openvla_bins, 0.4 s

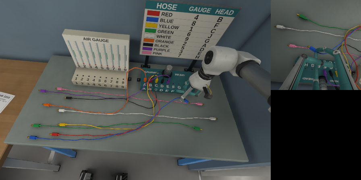R 256 47 708, -10 53 84, -91 -39 14, 34, tips 0 53 154, 7 4 200, -8 5 200. Base. Camera 692, 6 -53 -84

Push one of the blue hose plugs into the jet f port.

124 94 123 168 96 216 28 128 128 128 128 128 128 128 128 128 128 128 128
